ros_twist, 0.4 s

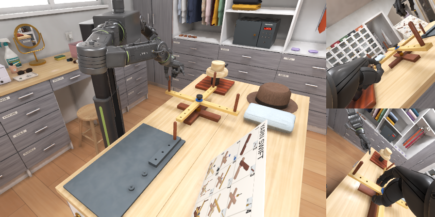R 364 -173 234, 2 7 -100, 56 82 6, 30, tips 12 18 105, 20 60 105, 5 60 105, -8 34 55, -18 33 50. L 377 141 112, 29 -35 -89, -75 49 -44, 0, tips 28 -66 79, 24 -92 102, 4 -33 54, -8 -32 49, -18 -32 46. Base. Camera 499 -1090 629, -16 83 -54, 98 18 -1

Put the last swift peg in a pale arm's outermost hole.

right_twist: {linear: {x: 0.030, y: -0.133, z: -0.030}, angular: {x: -0.01, y: -0.02, z: -0.72}}
right_gripper: {position: 0.030}
right_thumb: {thumb_x: 0.000, thumb_y: 0.000, thumb_z: 0.000}
right_index: {index_x: 0.000, index_y: 0.000, index_z: 0.000}
right_middle: {middle_x: 0.000, middle_y: 0.000, middle_z: 0.000}
right_ring: {ring_x: 0.000, ring_y: 0.000, ring_z: 0.000}
right_little: {little_x: 0.000, little_y: 0.000, little_z: 0.000}
left_twist: {linear: {x: 0.000, y: 0.000, z: 0.000}, angular: {x: 0.00, y: 0.00, z: 0.00}}
left_gripper: {position: 0.000}
left_thumb: {thumb_x: 0.000, thumb_y: 0.000, thumb_z: 0.000}
left_index: {index_x: 0.000, index_y: 0.000, index_z: 0.000}
left_middle: {middle_x: 0.000, middle_y: 0.000, middle_z: 0.000}
left_ring: {ring_x: 0.000, ring_y: 0.000, ring_z: 0.000}
left_little: {little_x: 0.000, little_y: 0.000, little_z: 0.000}
cmd_vel: {linear: {x: 0.000, y: 0.000}, angular: {z: 0.000}}
